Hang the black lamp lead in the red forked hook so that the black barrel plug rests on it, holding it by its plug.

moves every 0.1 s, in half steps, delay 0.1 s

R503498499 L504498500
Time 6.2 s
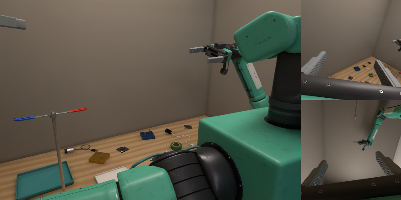C516 R548516469411507454546526415110e641592481 L414490377523507597597503477110e419576305

R503494499 L504492500
R503482499e498484499 L503480497e500482500
R505466498e500468500 L503464497e499468502
R505450498e497454501 L505450498e501452496
R504446500e495450502 L504446500e502444490
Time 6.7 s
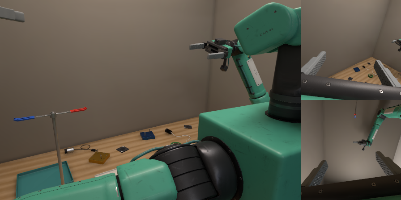C516 R548511469411508454546526415110e641588481 L414485377523507597597503477110e419572304

R503448499e497452501 L503448499e502448494
R503454497e500456500 L503452497e500456500
R503456499e498458499 L503454497e500456500
R504456500e498458499 L504454500e499458502
R504460500e501462498 L504458500e498462506
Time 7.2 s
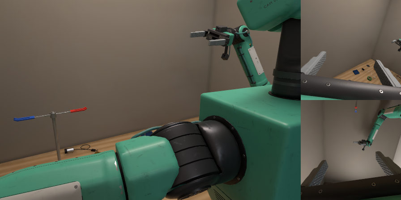C516 R548497469411508454546526415110e641574481 L414471377523507597597503477110e419556303

R505470498e503470497 L504470500e498476512
hold
R503498499
hold
hold
